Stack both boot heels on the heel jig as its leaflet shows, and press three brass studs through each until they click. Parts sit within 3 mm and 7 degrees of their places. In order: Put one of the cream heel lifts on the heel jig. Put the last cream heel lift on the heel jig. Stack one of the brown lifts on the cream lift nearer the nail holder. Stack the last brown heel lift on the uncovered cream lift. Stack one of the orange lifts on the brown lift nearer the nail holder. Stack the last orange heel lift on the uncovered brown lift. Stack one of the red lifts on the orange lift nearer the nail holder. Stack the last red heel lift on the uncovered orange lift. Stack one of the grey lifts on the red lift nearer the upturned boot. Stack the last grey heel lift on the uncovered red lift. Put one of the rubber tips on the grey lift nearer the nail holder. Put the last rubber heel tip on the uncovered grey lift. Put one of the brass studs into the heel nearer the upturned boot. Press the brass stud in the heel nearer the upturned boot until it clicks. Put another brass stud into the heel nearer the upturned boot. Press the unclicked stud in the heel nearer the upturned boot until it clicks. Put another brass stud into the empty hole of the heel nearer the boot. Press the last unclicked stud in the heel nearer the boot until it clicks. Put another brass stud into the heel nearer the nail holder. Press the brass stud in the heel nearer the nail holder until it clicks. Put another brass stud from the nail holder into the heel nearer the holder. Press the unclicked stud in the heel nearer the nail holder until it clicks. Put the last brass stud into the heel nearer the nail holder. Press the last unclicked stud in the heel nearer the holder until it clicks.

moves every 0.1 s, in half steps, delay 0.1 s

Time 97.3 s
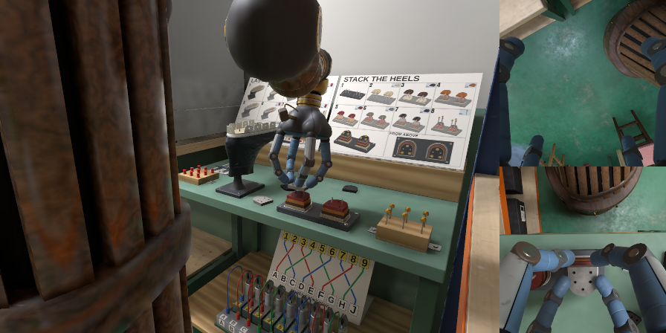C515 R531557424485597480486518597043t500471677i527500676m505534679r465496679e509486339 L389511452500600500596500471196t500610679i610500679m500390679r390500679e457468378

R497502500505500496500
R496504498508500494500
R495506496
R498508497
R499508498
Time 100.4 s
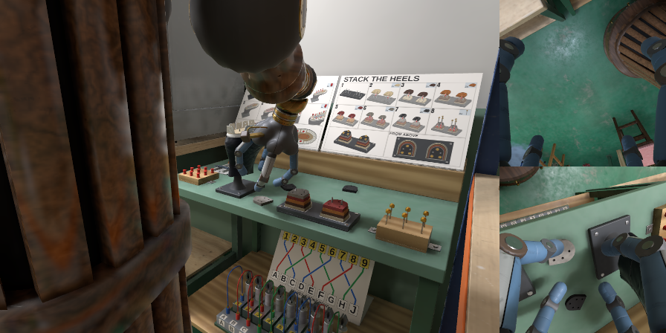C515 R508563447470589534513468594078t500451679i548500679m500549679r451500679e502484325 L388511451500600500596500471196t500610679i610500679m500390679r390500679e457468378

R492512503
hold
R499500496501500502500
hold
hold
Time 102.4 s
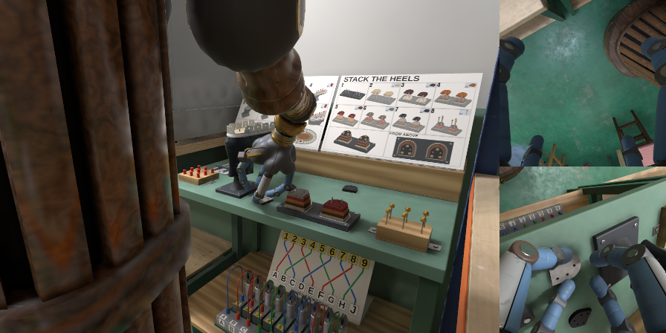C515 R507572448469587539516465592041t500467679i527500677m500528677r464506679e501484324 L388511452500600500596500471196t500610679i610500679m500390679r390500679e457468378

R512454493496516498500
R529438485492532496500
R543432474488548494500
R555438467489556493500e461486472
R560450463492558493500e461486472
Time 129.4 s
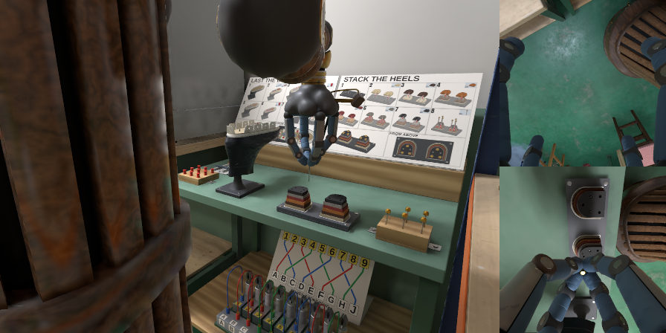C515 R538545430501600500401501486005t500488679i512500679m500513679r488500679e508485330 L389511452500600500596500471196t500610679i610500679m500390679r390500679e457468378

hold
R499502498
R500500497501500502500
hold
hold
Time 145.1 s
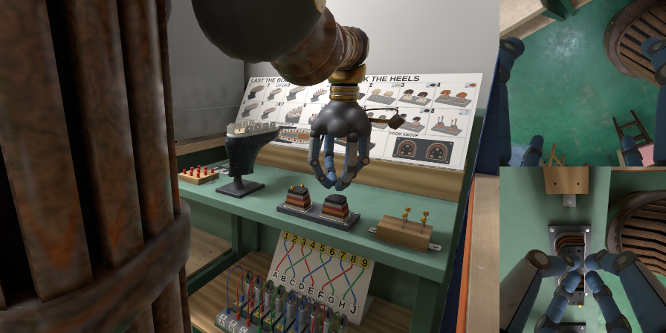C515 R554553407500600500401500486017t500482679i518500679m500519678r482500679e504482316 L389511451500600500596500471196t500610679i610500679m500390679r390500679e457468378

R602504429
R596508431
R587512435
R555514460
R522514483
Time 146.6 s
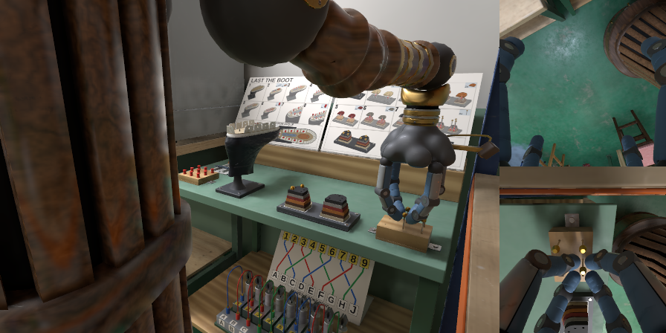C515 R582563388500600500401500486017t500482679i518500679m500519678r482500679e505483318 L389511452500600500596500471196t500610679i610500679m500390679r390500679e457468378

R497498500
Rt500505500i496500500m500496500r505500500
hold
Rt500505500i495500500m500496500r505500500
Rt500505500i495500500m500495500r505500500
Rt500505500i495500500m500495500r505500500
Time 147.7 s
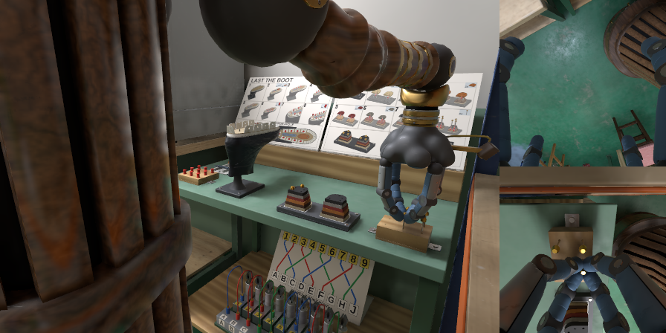C515 R582563388500600500401500486005t500488678i513500678m500513678r488500678e505483318 L389511451500600500596500471196t500610679i610500679m500390679r390500679e457468378

hold
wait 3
R497476500
R497456500
R494452499
R488458504
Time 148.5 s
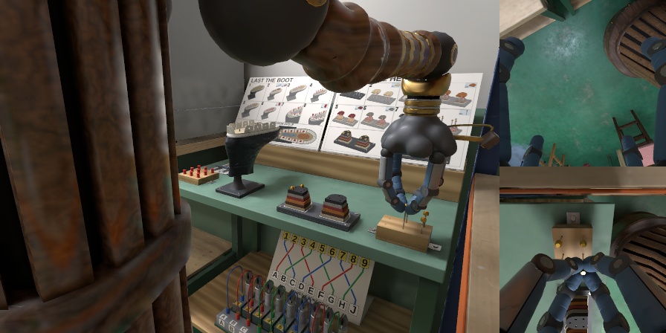C515 R582557388501600500401501486005t500488678i513500678m500513678r488500678e505482318 L389511451500600500596500471196t500610679i610500679m500390679r390500679e457468378

R466458524
R442458543
R423464554
R413470560
R411474564e496502511
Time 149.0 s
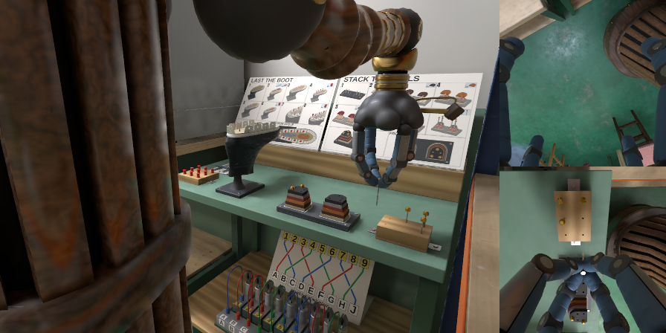C515 R568547398501600500401501486005t500488678i513500678m500513678r488500678e504482316 L389511451500600500596500471196t500610679i610500679m500390679r390500679e457468378

R409478565
R409486565
R408496564
R414506562
R423514554
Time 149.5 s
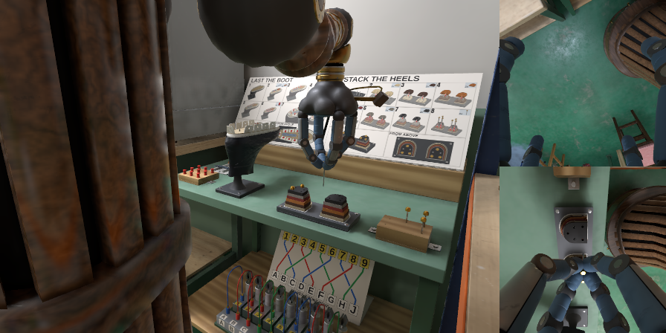C515 R543543417501600500401501486005t500488678i513500678m500513678r488500678e505483319 L389511452500600500596500471196t500610679i610500679m500390679r390500679e457468378

R450516534
R477514516
R492508503
hold
hold
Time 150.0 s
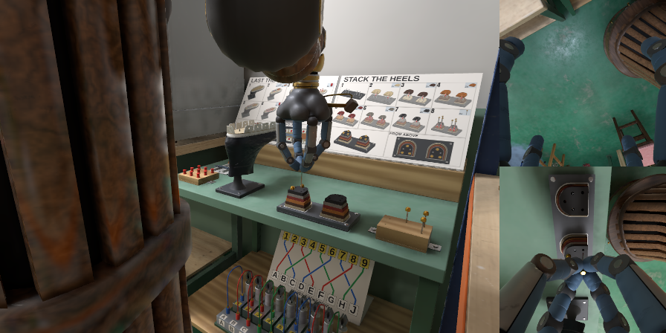C515 R534547424501600500401501486005t500488678i513500678m500513678r488500678e506484324 L389511452500600500596500471196t500610679i610500679m500390679r390500679e457468378

hold
R500504497
R500508497
R499508498
R500508500
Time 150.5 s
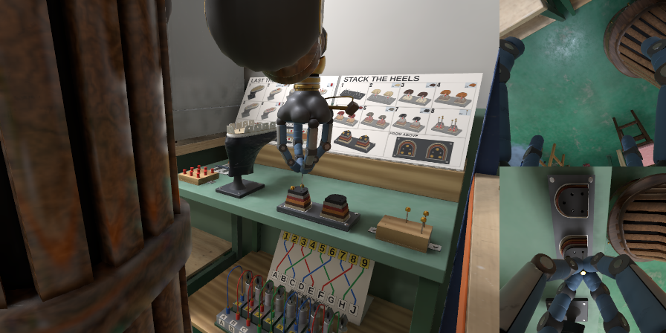C515 R535548423500600500401500486005t500488678i513500678m500513678r488500678e506483323 L389511452500600500596500471196t500610679i610500679m500390679r390500679e457468378

R499508498
R499510498
R499518498m500491495r512499493
R499524498
R499530498
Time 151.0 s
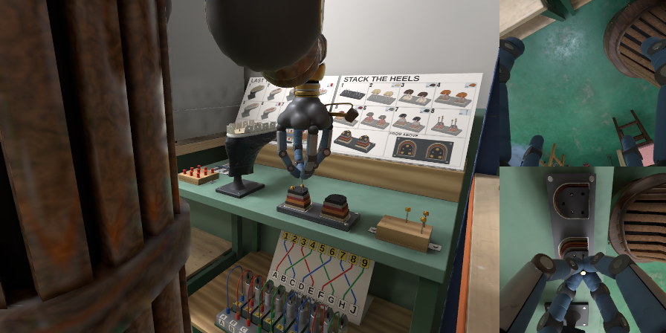C515 R535552423500600500401500486005t500488678i513500678m500513678r488500678e506484323 L389511451500600500596500471196t500610679i610500679m500390679r390500679e457468378

R498532497
R498528497
R498522497t500505497i491500495m500493496r509500495
R499512498t500502499i497500498m500498499r503500498
Rt500499500i501500500m500501500r499500500
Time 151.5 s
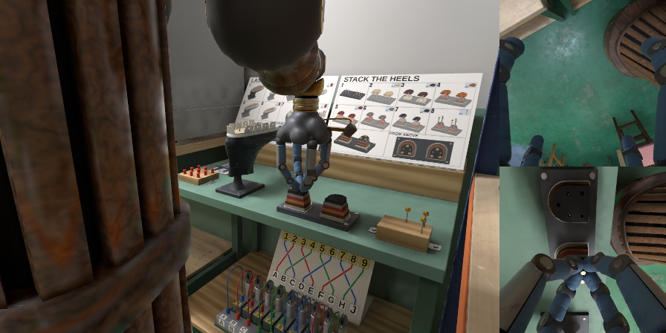C515 R534560423500600500401500486006t500488678i513500678m500514678r488500678e506483323 L389511451500600500596500471196t500610679i610500679m500390679r390500679e457468378

Rt500499500i501500500m500501500r499500500
Rt500498500i502500500m500502500r498500500
Rt500498500i502500500m500502500r498500500
Rt500498500i503500500m500502500r497500500
Rt500498500
Rt500498500i502500500r498500500
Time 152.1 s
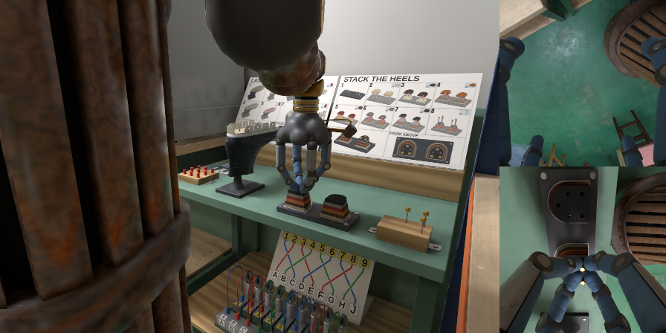C515 R535560423500600500401500486012t500485678i516500679m500516678r484500679e506483323 L389511451500600500596500471196t500610679i610500679m500390679r390500679e457468378

Rt500498500
Rm500501500r499500500
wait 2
R499488498
R499480496
R501484484
R502494473
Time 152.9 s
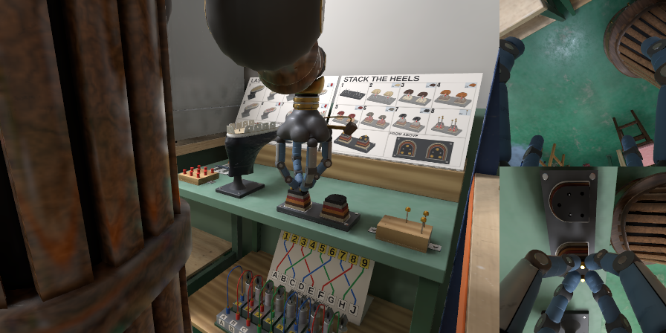C515 R535558423500600500401500486016t500482678i518500679m500518678r482500679e506483323 L389511452500600500596500471196t500610679i610500679m500390679r390500679e457468378

R501506479
R499514493
R499516498
R500520497
R501520494m500500501r496500503
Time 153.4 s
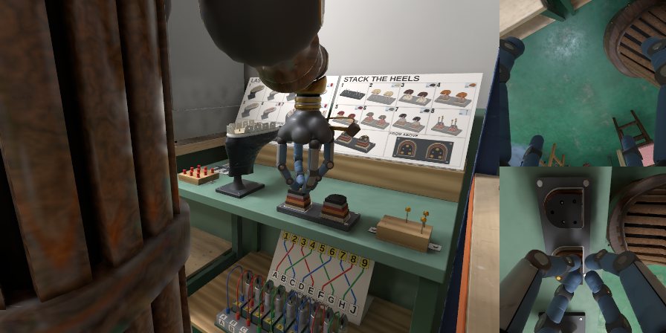C515 R535559420500600501401500486016t500482678i518500679m500518678r485500677e505483320 L388511451500600500596500471196t500610679i610500679m500390679r390500679e457468378

R501514492r494500504
R500498490r492499505
R500486490r491499506
R499486496r493499505
R499492498r498500501
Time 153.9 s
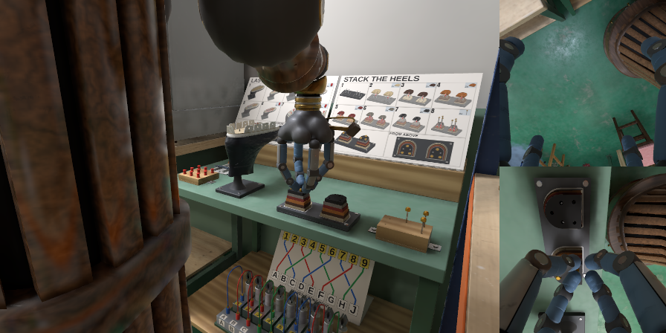C515 R535558419500600501401500486016t500482678i518500679m500518679r481500679e505483319 L389511452500600500596500471196t500610679i610500679m500390679r390500679e457468378

Rr502500498
Rr504500498
R499496498
R500490497
R508482494
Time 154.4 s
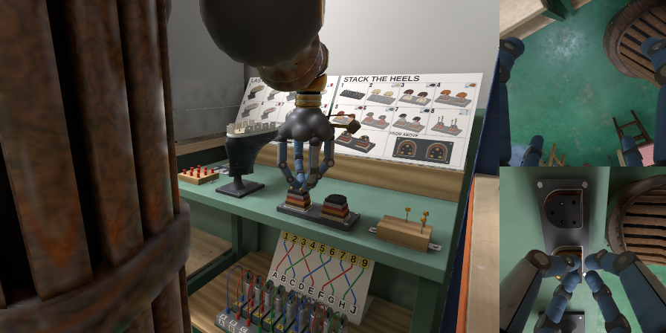C515 R535557419500600500401500486016t500482678i518500679m500518679r481500679e505483319 L389511452500600500596500471196t500610679i610500679m500390679r390500679e457468378

R534478481
R562480469
R583490461e494500499
R594498455e495502504
R600502453e501504507
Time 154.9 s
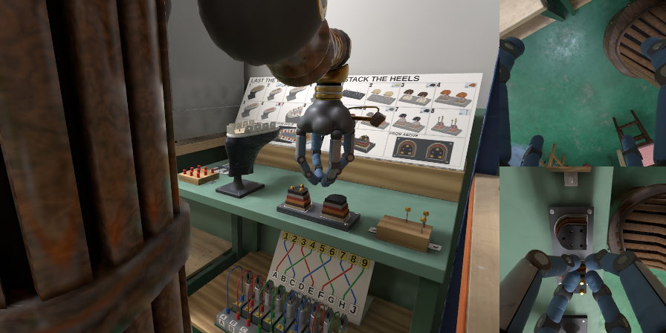C515 R548553414500600500401500486016t500482678i518500679m500518679r482500679e505482318 L389511451500600500596500471196t500610679i610500679m500390679r390500679e457468378

R602502452
R600502450
R599504451
R590510456
R576512464
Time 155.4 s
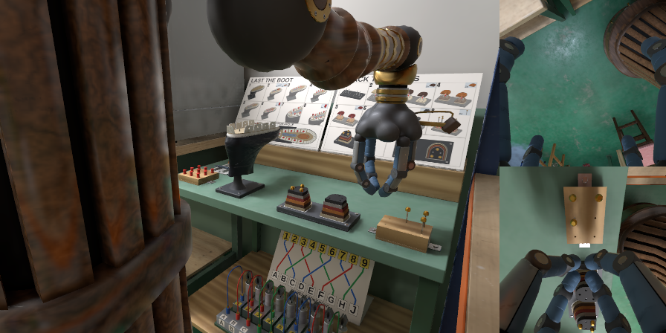C515 R576554400499600500401499486016t500482678i518500679m500518679r482500679e507484323 L389511451500600500596500471196t500610679i610500679m500390679r390500679e457468378

R546514477
R517512489
R502506496
R497500500
hold
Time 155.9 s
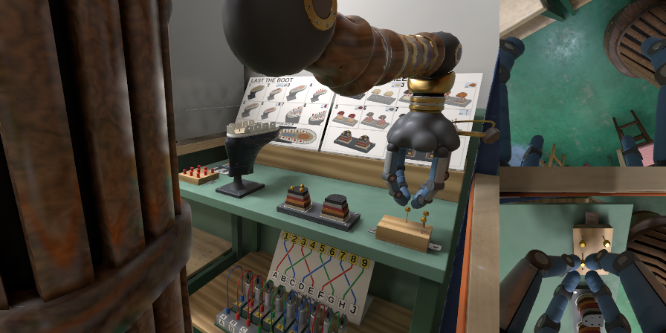C515 R588558395500600500401500486016t500482678i518500679m500518679r482500679e509484327 L389511451500600500596500471196t500610679i610500679m500390679r390500679e457468378

hold
R497512500
R498526501
R498526501
R497518500
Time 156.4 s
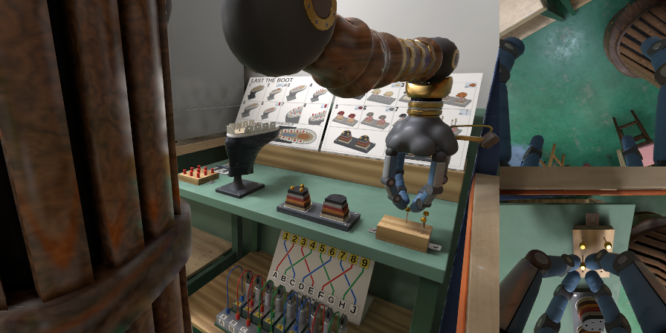C515 R588561395500600500401500486016t500482678i518500679m500518679r482500679e509484327 L389511451500600500596500471196t500610679i610500679m500390679r390500679e457468378

hold
R498500497
Rt500502500i498500500m500496499r504500499
Rt500504500i496500500m500494499r506500499
Ri495500501
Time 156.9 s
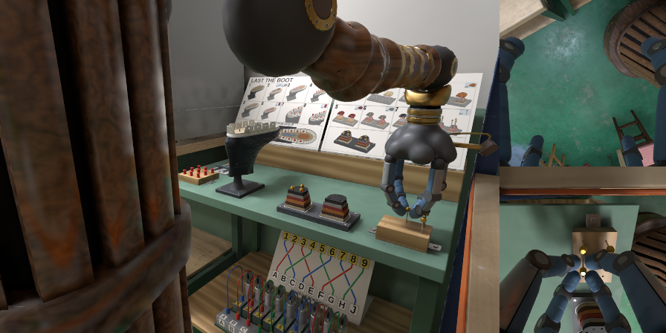C515 R588563395500600500401500486015t500483678i518500679m500517679r482500679e509484327 L389511451500600500596500471196t500610679i610500679m500390679r390500679e457468378

Rt500504500i495500500m500495500r505500500
Rt500500501i494500499m500501500r502500500
Rt500501499i496500497m500497498r503500498
Rt500504497i492500495m500493495r507500495
Rt500508495i489500493m500488493r512500493
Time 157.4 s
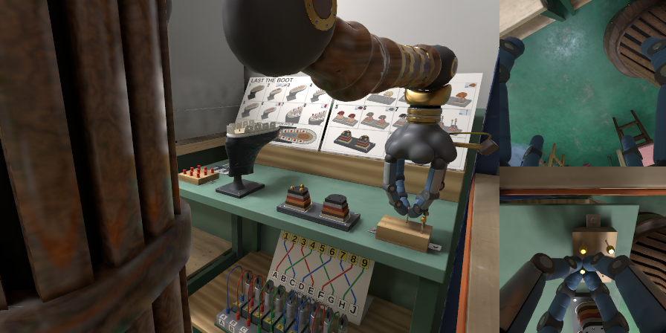C515 R588563395500600500401500486008t500486679i513500680m500514679r487500679e509484327 L389511451500600500596500471196t500610679i610500679m500390679r390500679e457468378

Ri488500493
hold
hold
Ri489500494
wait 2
R497476500
R497454500
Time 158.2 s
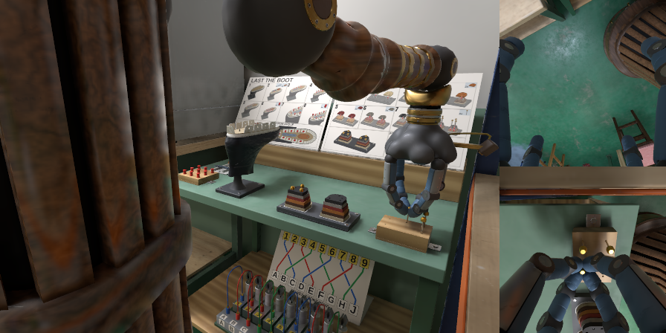C515 R587563395500600500401500486005t500487678i513500679m500512678r488499678e509484327 L389511451500600500596500471196t500610679i610500679m500390679r390500679e457468378

R493454501
R485464504
R460466523500500500500
R433466541
R413470555
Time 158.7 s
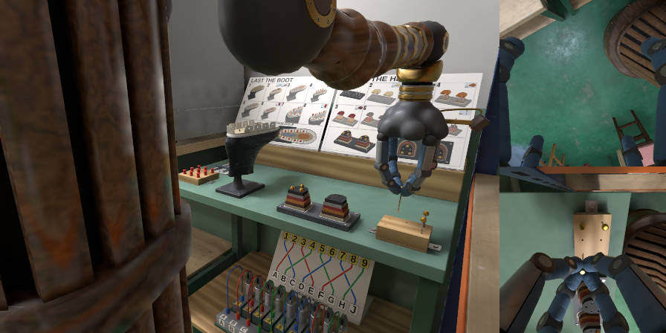C515 R582552399501600501401501486005t500487678i513500679m500512678r488499678e508484325 L389511451500600500596500471196t500610679i610500679m500390679r390500679e457468378

R404474562
R404478562
R415484556
R443496537
R474506515m500490495r512501493
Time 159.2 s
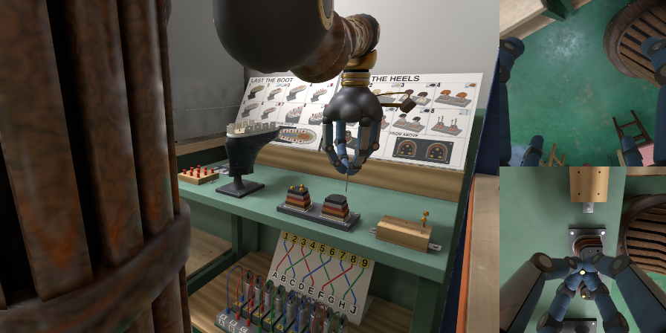C515 R558546415501600500401501486005t500487678i513500679m500512678r488499678e507484323 L389511452500600500596500471196t500610679i610500679m500390679r390500679e457468378

hold
R499500498
hold
hold
R499502498
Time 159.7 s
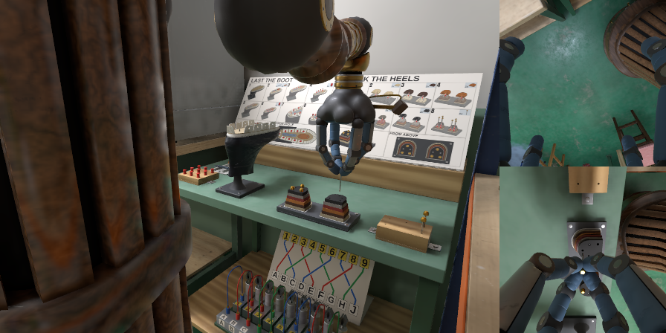C515 R556547416501600500401501486005t500487678i513500679m500512678r488500678e507484324 L389511451500600500596500471196t500610679i610500679m500390679r390500679e457468378

R499504498
R499506498
R499508498
R499510498
R499510498
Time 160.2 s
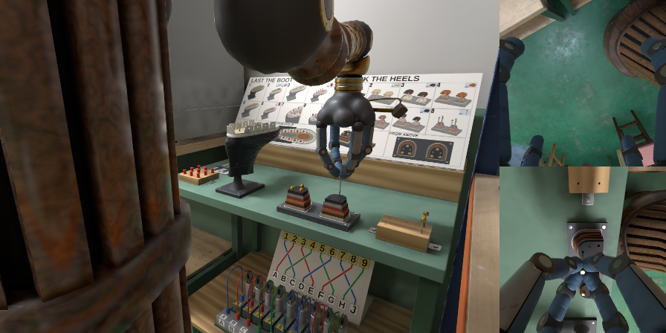C515 R556549416501600500401501486005t500487678i513500679m500512678r488500678e507484324 L389511451500600500596500471196t500610679i610500679m500390679r390500679e457468378

R499516498
R499524498
R499530498
R499532498
R499530498
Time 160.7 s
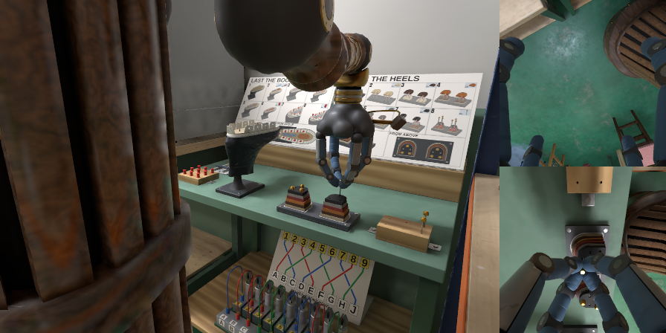C515 R556556416500600500401500486005t500487678i513500679m500512678r488500678e508484324 L389511451500600500596500471196t500610679i610500679m500390679r390500679e457468378

R499524498t500505497i492500496m500492496r509500495
R499512498t500502499i497500498m500497498r503500498
Rt500499500i501500500m500501500r499500500
Rt500499500i501500500m500501500r499500500
Rt500498500i502500500m500502500r498500500
Rt500498500i502500500m500502500r498500500
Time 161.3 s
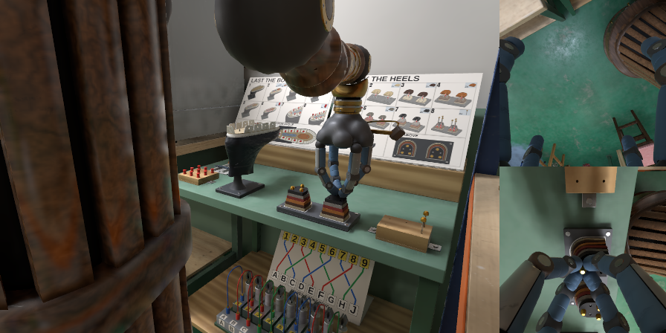C515 R557560416500600500401500486009t500485678i515500679m500514678r486500679e508484324 L389511451500600500596500471196t500610679i610500679m500390679r390500679e457468378

Rt500498500m500502500
Ri503500500m500503500r497500500
Rt500499500
hold
Rt500499501
Rm500501501
hold
R497496500
R497488500
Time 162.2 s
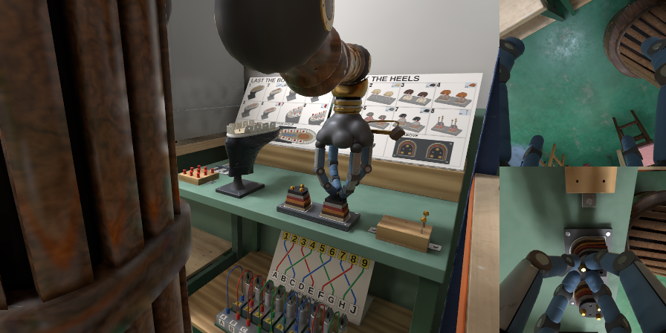C515 R557560416501600500401501486016t500482679i518500679m500518679r482500678e508484324 L389511451500600500596500471196t500610679i610500679m500390679r390500679e457468378

R502482499
R513486500
R521494501
R516504501
R506512501
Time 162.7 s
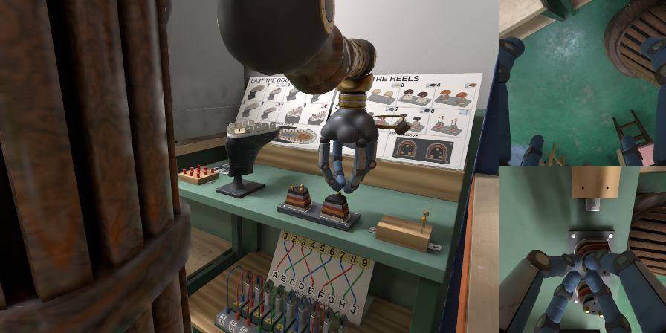C515 R560557417500600500401500486016t500482679i518500679m500518679r482500678e508484325 L389511451500600500596500471196t500610679i610500679m500390679r390500679e457468378

R499516498
R500520497
R502520496
R503516498m498503503
R505502496m498504503
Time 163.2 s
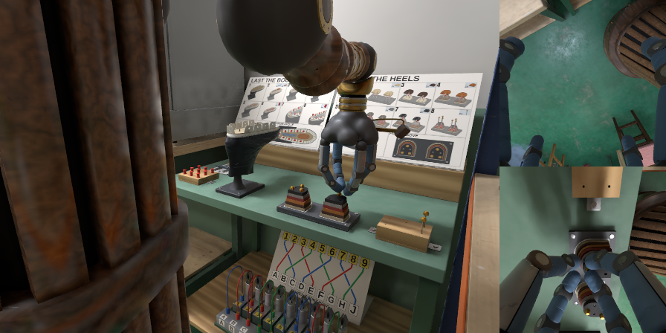C515 R559559417500600500401500486013t500482679i518500679m501515676r482500678e508484326 L388511451501600500596500471196t500610679i610500679m500390679r390500679e457468378

R505488496m497505504
R503488498m498505503
R499492498m500501501
Rm501499499
hold
